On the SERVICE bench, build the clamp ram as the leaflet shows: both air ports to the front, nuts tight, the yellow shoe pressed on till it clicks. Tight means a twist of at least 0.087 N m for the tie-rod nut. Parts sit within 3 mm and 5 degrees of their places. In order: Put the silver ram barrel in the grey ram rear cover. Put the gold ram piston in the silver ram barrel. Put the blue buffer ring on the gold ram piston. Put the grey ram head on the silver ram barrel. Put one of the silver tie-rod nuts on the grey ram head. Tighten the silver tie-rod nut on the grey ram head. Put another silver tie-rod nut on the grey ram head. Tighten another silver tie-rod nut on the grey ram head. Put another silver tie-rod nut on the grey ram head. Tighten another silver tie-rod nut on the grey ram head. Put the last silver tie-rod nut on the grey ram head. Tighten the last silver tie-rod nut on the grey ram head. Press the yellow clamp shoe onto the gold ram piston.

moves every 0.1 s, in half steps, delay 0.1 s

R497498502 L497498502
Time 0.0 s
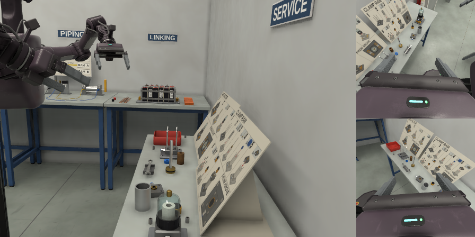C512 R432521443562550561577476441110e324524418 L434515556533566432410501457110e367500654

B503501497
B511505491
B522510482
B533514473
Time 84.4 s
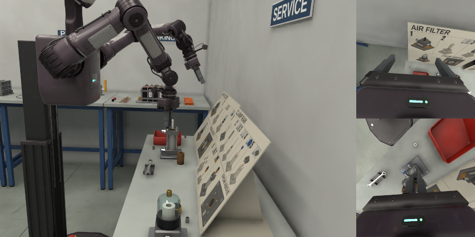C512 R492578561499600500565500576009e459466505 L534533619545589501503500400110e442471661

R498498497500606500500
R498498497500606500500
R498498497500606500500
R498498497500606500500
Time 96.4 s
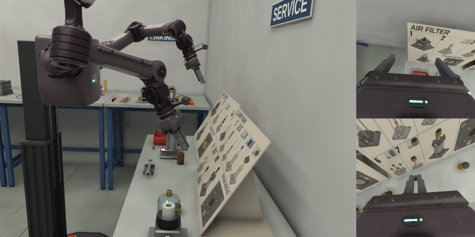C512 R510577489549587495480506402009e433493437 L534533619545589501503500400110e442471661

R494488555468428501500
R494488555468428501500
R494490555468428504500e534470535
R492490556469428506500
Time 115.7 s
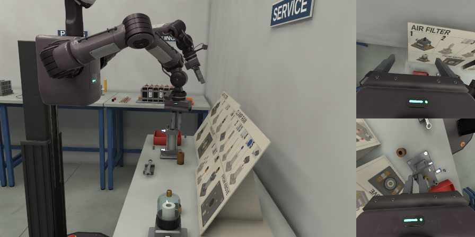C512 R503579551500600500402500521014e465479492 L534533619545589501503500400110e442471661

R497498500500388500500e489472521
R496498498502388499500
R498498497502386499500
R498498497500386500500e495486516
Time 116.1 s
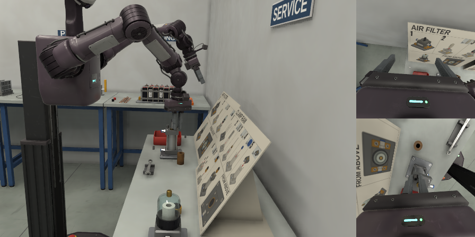C512 R503578551500600500421500439014e463472496 L534533619545589501503500400110e442471661

R498498497500388500500e500498510
R499500498500388500500e500502507
R499500498500386500500e501504504
R497498500502386499500e503504500
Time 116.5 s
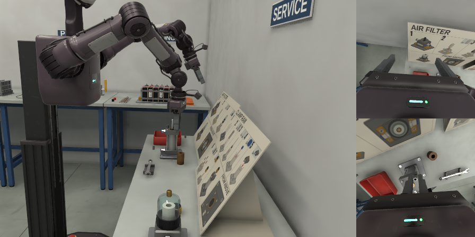C512 R503578551499600499496499400014e462471497 L534533619545589501503500400110e442471661

R496498498502388499500e503504500
R498498497500388500500e502502506
R498498497500386500500e500502507
R499498498500386500500e501502504
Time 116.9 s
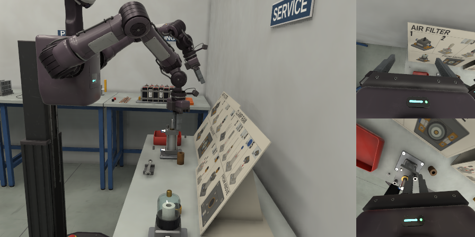C512 R503578551500600500574500433014e462471497 L534533619545589501503500400110e442471661

R498500497500388500500e504508502
R499500498500388500500e502504503
R498500497500386500500e502502506
R496498498500388500500e502502503
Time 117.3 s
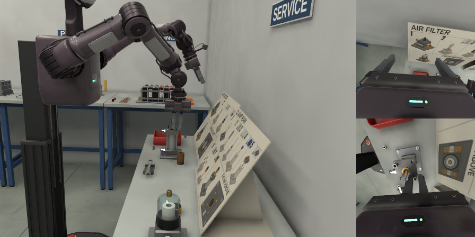C512 R503579551500600499599500513014e462471497 L534533619545589501503500400110e442471661

R496498498500388500500
R499498498500394500486
R499498498500436500500
R497498500500478500500
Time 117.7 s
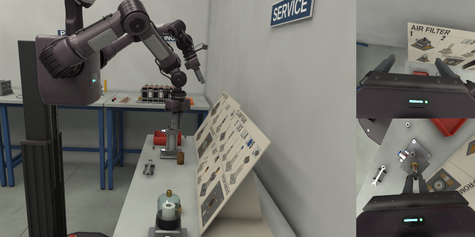C512 R503578551500600499566500575014e460468500 L534533619545589501503500400110e442471661

hold
hold
hold
R498498497500508500500
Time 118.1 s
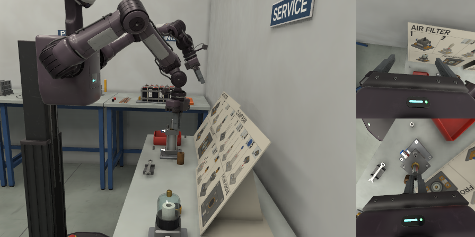C512 R503578551500600499565501576009e460468500 L534533619545589501503500400110e442471661

R498500497500548500500
R498500497502592499500
R498498497502610499500
R498498497500614500500
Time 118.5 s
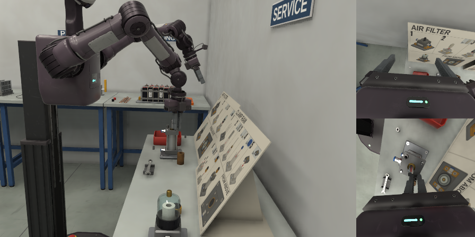C512 R503578551500600499596500527009e463472496 L534533619545589501503500400110e442471661

R498498497500614500500
R498498497502614499500
R498498497502614499500
R498498497500612500500
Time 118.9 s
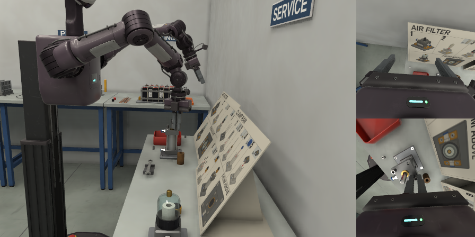C512 R503578551500600499582500443009e466480492 L534533619545589501503500400110e442471661

R498498497500612500500
R498498497500614500500
R499498496500614500500e503510500
R499498496500612500500e501502504
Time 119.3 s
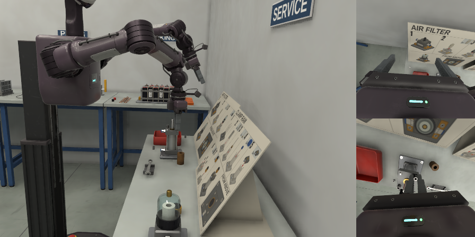C512 R503578551499600500510500400009e467485490 L534533619545589501503500400110e442471661

R499498496499612498500e501500504
R499498496499614498500e502506503
R499498496500614500500e501500504
R499498496500612500500e500498507
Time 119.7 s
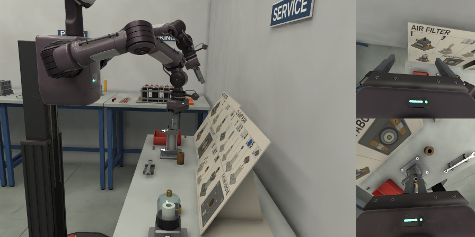C512 R503578551500600500430500429009e467485489 L534533619545589501503500400110e442471661

R499498496499612498500e500500507
R499498496499614498500e500498507
R499498496500614500500e502504506
R499498496500612500500e500498507
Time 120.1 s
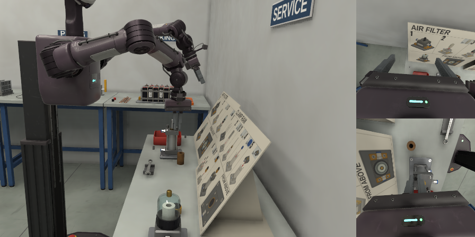C512 R503578551500600500400500507009e467485489 L534533619545589501503500400110e442471661

R499498496500614500500e500500507
R499498496500614500500e500500507
R499498496500612500500e502504506
R499498496500604500500e502500509
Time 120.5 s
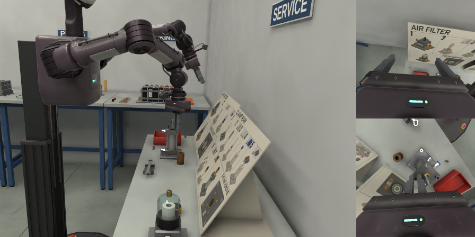C512 R503579551500600500442500581009e467485489 L534533619545589501503500400110e442471661

R499498496500564500500
R499498496500522500500
hold
hold
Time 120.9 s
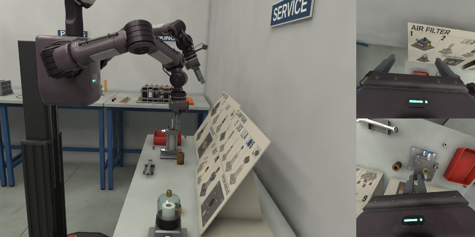C512 R503579551500600500467500595009e467485489 L534533619545589501503500400110e442471661

R499498496500498500510
R499498496500498500505
hold
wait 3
R496498498499492498500
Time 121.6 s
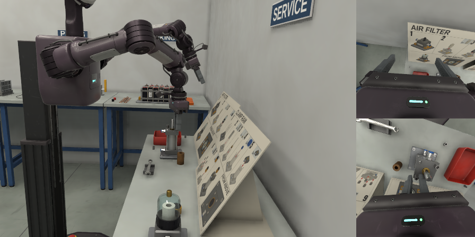C512 R503578550500600500467500594014e467485489 L534533619545589501503500400110e442471661

R496498498499452498500
R497498500500408500500e495478516
R496498498500390500500
R496498498500388500500e491472522
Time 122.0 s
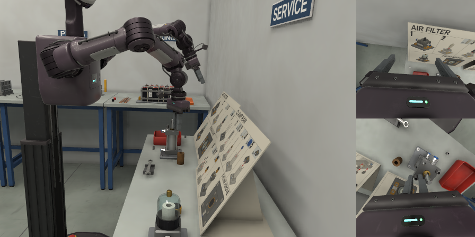C512 R503578551500600500428500569014e466481491 L534533619545589501503500400110e442471661

R496500498500388500500
R499498498500386500500
R499498498500386500500e488472524
R499498498500388500500
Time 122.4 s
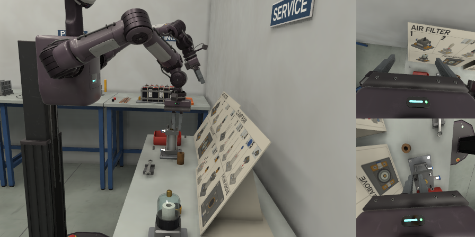C512 R503578551500600500401500489014e463474495 L534533619545589501503500400110e442471661

R496498498500388500500e493484518
R496498498500388500500e499498506
R498500497502386499500e501502504
R498500497500386500500e502502503
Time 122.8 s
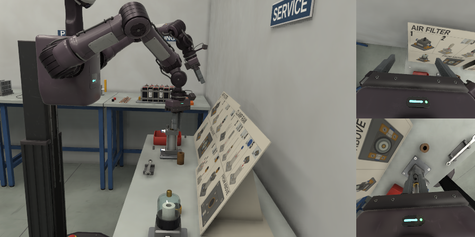C512 R503578551500600500445499417014e462471497 L534533619545589501503500400110e442471661

R499498498500388500500e502504503
R499498498500388500500e501502504
R498498497500388500500e499500506
R496498498500386500500e502502503
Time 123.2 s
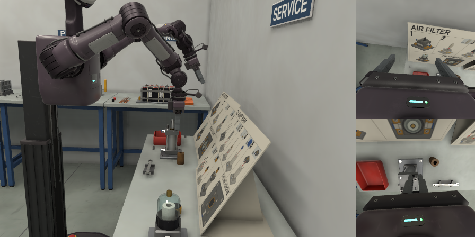C512 R503578551500600499528499404014e462471497 L534533619545589501503500400110e442471661

R496500498500386500500e506508501
R499500498500386500500e502504503
R499498498501386502500e499500506
R499498498501388502500e501502504
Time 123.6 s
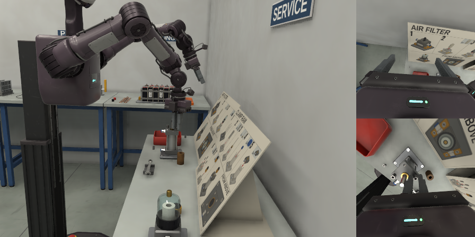C512 R503579551500600499592500460014e462471497 L534533619545589501503500400110e442471661

R498498497500388500500e501502504
R496498498500386500500e501504502
R496498498500386500500e502504503
R499500498500394500486
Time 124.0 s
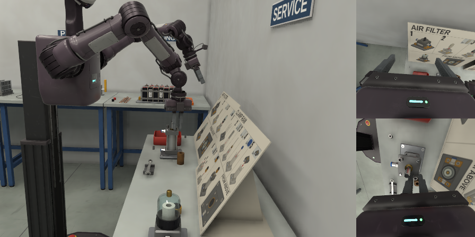C512 R503578551500600499590501544014e462471497 L534533619545589501503500400110e442471661

R499500498500436500500
R498498497500478500500
R498498497
hold
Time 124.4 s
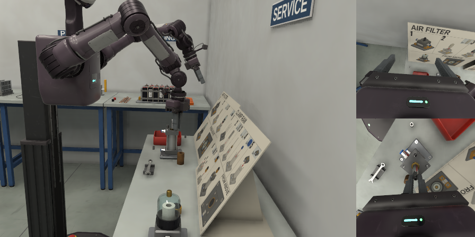C512 R503578551500600499565501576009e461469499 L534533619545589501503500400110e442471661

hold
R498498497502510499500
R498498497502550499500
R498498497500592500500
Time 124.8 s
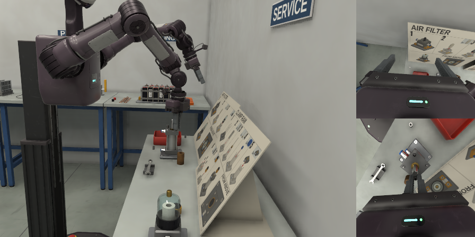C512 R503578551500600499577500564009e462471497 L534533619545589501503500400110e442471661

R498498497500608500500
R498498497500612500500
R498498497500614500500
R498498497502614499500
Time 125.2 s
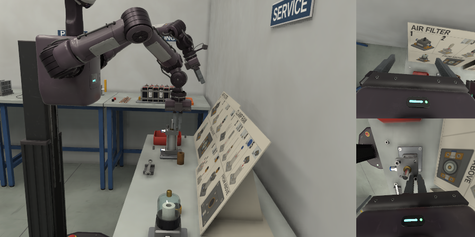C512 R503579551499600499599500484009e465478493 L534533619545589501503500400110e442471661

R498498497502612499500
R498498497500612500500
R498498497500612500500e508524497
R499498496500614500500
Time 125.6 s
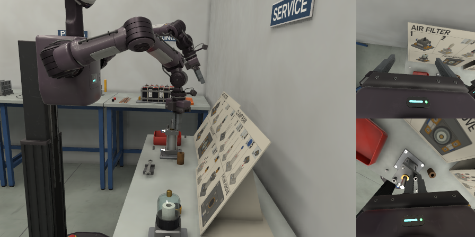C512 R503579551500600500552500415009e467484490 L534533619545589501503500400110e442471661

R499498496500614500500e504510502
R499498496500612500500e500494510
R499498496499614498500e500498507
R499498496497614500500e502504506
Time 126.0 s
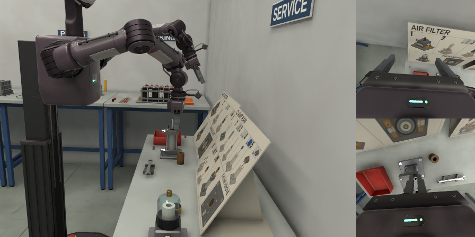C512 R503579551500600500468500405009e467485489 L534533619545589501503500400110e442471661

R499498496498614501500e502506506
R499498496500612500500e500498507
R499498496499614498500e501500504
R499498496499614498500e500498507
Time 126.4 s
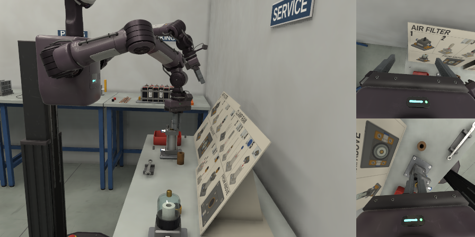C512 R503579551500600500407500463009e467485489 L534533619545589501503500400110e442471661

R499498496500614500500e500498507
R499498496500614500500e502502506
R499498496500614500500e500500507
R499498496500606500500e500500507
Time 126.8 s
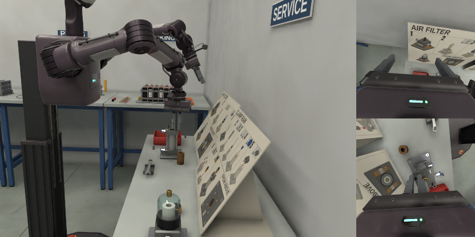C512 R503579551500600500412500547009e467485489 L534533619545589501503500400110e442471661

R499496496500566500500
R500496497500524500500
R500498497
hold
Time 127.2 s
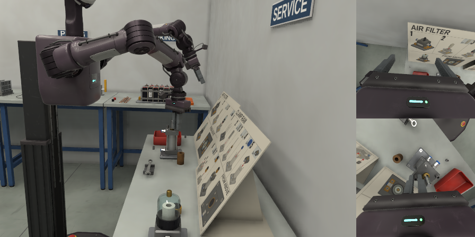C512 R503579551500600500429500570010e467485489 L534533619545589501503500400110e442471661

R500498497500500500510
R500498497500500500505
hold
hold
hold
